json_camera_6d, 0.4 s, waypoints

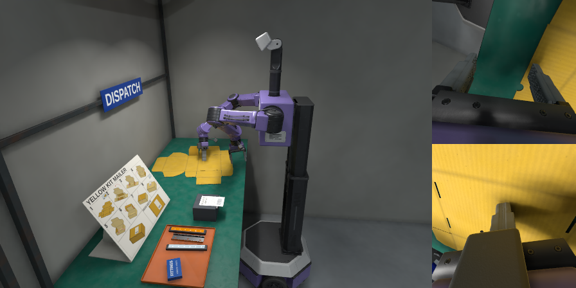R -84 108 1795, 3 100 4, -25 -3 97, 0. L 152 109 1714, 16 91 39, -98 18 -1, 84. Base. Camera 797, -3 -92 -38
{"right": {"position": [-0.084, 0.108, 1.795], "rotation": [-0.967, 0.033, -0.252, -0.253, -0.028, 0.967], "gripper": 0.000}, "left": {"position": [0.152, 0.109, 1.714], "rotation": [0.075, 0.381, -0.921, -0.984, 0.177, -0.006], "gripper": 0.084}, "base": [0.000, 0.000, 0.000]}

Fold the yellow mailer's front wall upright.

{"right": {"position": [-0.080, 0.120, 1.801], "rotation": [-0.968, 0.045, -0.248, -0.249, -0.031, 0.968], "gripper": 0.005}, "left": {"position": [0.170, 0.108, 1.722], "rotation": [0.096, 0.383, -0.919, -0.980, 0.197, -0.021], "gripper": 0.084}, "base": [0.000, 0.000, 0.000]}
